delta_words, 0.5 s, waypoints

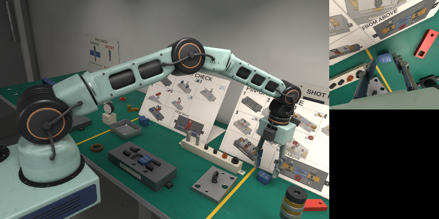R 385 542 729, 1 100 0, 63 -1 -78, 58. Base. Camera 601, 2 42 91, 100 -5 0

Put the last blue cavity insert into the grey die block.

R down 20 ccw 1 B500500500
